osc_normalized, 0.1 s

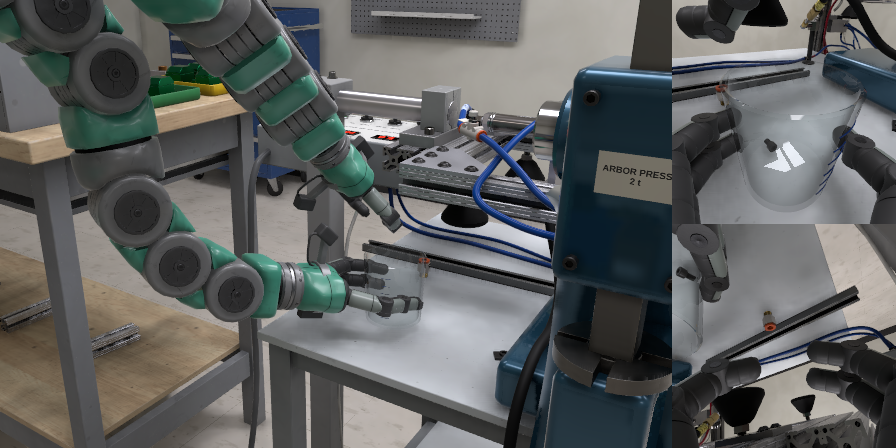R 883 41 111, 65 -3 -76, 23 96 17, 33, tips 0 -26 129, 12 25 131, -12 24 131. L 823 -36 42, 93 -30 -23, -31 -95 0, 74, tips 0 49 145, 12 -42 147, -12 -42 147. Camera 191 -585 445, 65 68 -35, 72 -69 0

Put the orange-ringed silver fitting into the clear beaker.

[0.065, -0.008, -0.074, -0.038, 0.039, -0.046, 0.49, 0.000, 0.000, 0.000, 0.000, 0.000, 0.000, 0.000, 0.000, 0.000, 0.000, 0.001, 0.000, 0.000, 0.000, 0.000, 0.06, 0.000, 0.000, 0.000, 0.000, 0.000, 0.000, 0.000, 0.000, 0.000]
